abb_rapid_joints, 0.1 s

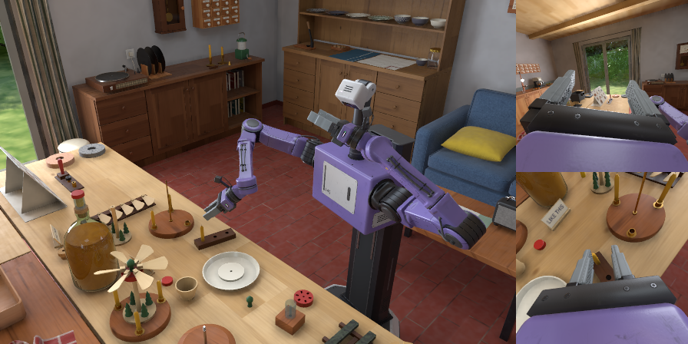R joints 114 54 59 121 15 97 75, 569 -275 878, 67 -39 -63, -49 -87 0, 35. L joints 152 78 86 133 93 14 22, 330 96 1369, 47 -81 34, -78 -57 -27, 94. Torso joints 625. Base. Camera 1132 1113 1852, -44 -77 -47, -86 50 -1
T_ROB_R: MoveAbsJ [113.7,53.7,58.9,120.5,15.0,97.0,74.6], vmax, fine, tool0;
T_ROB_R: g_MoveTo 34.7;
T_ROB_L: MoveAbsJ [151.6,77.9,86.3,133.1,92.9,14.0,22.4], vmax, fine, tool0;
T_ROB_L: g_MoveTo 94.0;
Set_torso [624.7];
Set_base [0.0,0.0,0.0];

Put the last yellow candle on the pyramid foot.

T_ROB_R: MoveAbsJ [111.9,50.4,59.5,121.4,14.1,97.2,77.3], vmax, fine, tool0;
T_ROB_L: MoveAbsJ [151.6,77.8,86.2,133.1,92.7,14.0,22.6], vmax, fine, tool0;
